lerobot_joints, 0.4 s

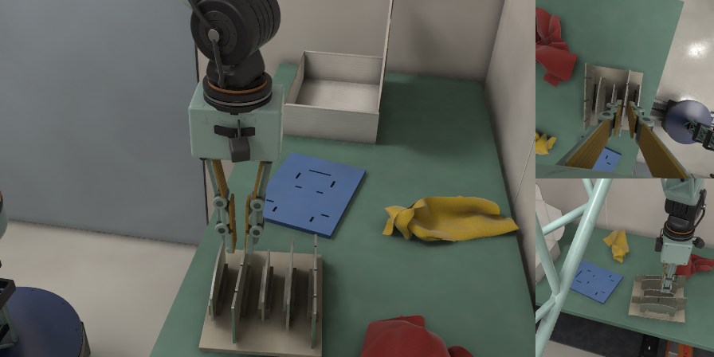R joints 16 40 103 0 37 68, 767 -211 154, -1 0 -100, -99 -12 1, 16. Torso joints 162. Camera 937 -884 743, -15 81 -57, 98 19 1
{"j1.pos": 15.9, "j2.pos": 39.7, "j3.pos": 103.4, "j4.pos": -0.3, "j5.pos": 37.2, "j6.pos": 67.6, "grip.pos": 9, "t1.pos": 162.1}

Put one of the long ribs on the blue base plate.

{"j1.pos": 15.9, "j2.pos": 40.4, "j3.pos": 104.4, "j4.pos": 0.2, "j5.pos": 35.0, "j6.pos": 67.3, "grip.pos": 9, "t1.pos": 162.1}
